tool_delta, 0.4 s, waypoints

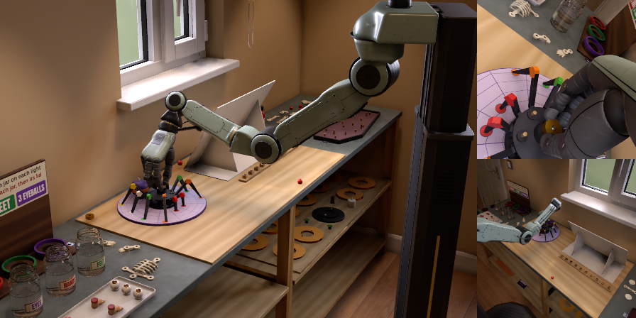R -243 888 2005, 0 100 0, -54 0 -84, 17, tips 20 37 149, 31 73 150, 8 75 150, -13 51 67. Base. Camera 979, 0 37 93, 100 -1 0

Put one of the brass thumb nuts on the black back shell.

R500500501500501570485t502512497i499492498m500493497r500500500 B500500500
